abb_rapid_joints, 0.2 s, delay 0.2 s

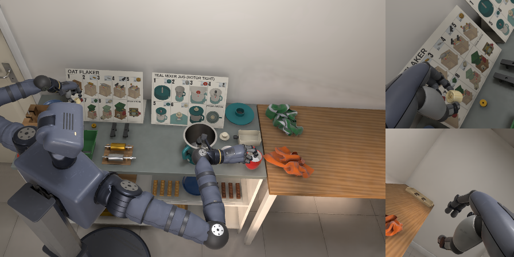R joints 50 79 -53 124 2 -92 89, 527 -507 333, 45 -54 -71, 45 -55 70, 44, tips 15 17 124, 24 76 125, 7 76 125, -10 41 66, -22 39 59. L joints 85 98 -88 122 -104 47 -153, 453 404 235, 7 -10 -99, -99 7 -8, 12, tips 15 -27 124, 15 -63 126, 7 -45 65, -10 -42 57, -22 -41 53. Torso joints 792. Base. Camera -274 -640 1460, 56 28 -78, 50 -86 5
T_ROB_R: MoveAbsJ [50.4,79.4,-53.4,123.6,1.5,-92.5,89.1], vmax, fine, tool0;
T_ROB_R: g_MoveTo 44.4;
T_ROB_R: Set_thumb [14.8,16.9,124.1];
T_ROB_R: Set_index [24.1,76.4,125.1];
T_ROB_R: Set_middle [6.6,76.3,125.1];
T_ROB_R: Set_ring [-9.9,40.6,65.8];
T_ROB_R: Set_little [-21.5,39.0,59.2];
T_ROB_L: MoveAbsJ [85.3,97.8,-88.3,122.1,-103.7,46.6,-152.6], vmax, fine, tool0;
T_ROB_L: g_MoveTo 11.8;
T_ROB_L: Set_thumb [15.0,-26.9,124.2];
T_ROB_L: Set_index [15.2,-62.8,125.7];
T_ROB_L: Set_middle [6.8,-44.6,64.5];
T_ROB_L: Set_ring [-10.4,-41.8,57.4];
T_ROB_L: Set_little [-21.5,-41.1,52.5];
Set_torso [791.7];
Set_base [0.0,0.0,0.0];

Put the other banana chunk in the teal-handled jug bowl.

T_ROB_R: Set_thumb [15.0,17.0,124.2];
T_ROB_R: Set_middle [6.6,77.1,125.0];
T_ROB_R: Set_ring [-9.9,40.3,65.2];
T_ROB_R: Set_little [-20.7,39.1,58.6];
T_ROB_L: MoveAbsJ [85.2,91.6,-86.7,128.3,-103.3,43.6,-147.5], vmax, fine, tool0;
T_ROB_L: g_MoveTo 0.0;
T_ROB_L: Set_thumb [15.3,-33.8,122.8];
T_ROB_L: Set_index [16.1,-55.6,123.8];
T_ROB_L: Set_middle [6.8,-44.7,64.5];
T_ROB_L: Set_ring [-10.7,-42.1,57.0];
T_ROB_L: Set_little [-21.0,-41.0,52.6];
